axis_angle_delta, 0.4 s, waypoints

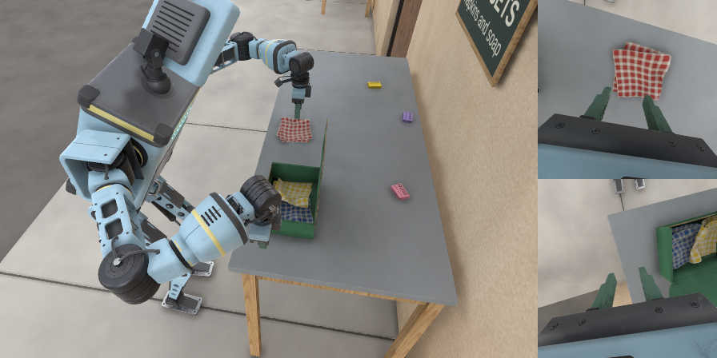R 485 -290 188, 0 18 -98, -1 98 18, 40. L 491 383 133, 0 0 -100, -2 100 0, 56. Base. Camera 601 -836 973, -13 69 -71, 98 18 0

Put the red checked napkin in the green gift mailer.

right position: 0.0 0.0 0.0
left position: 0.0 8.2 -3.7; rotation: 0.83 -0.46 0.31 0.2
base: 0.0 0.0 0.0
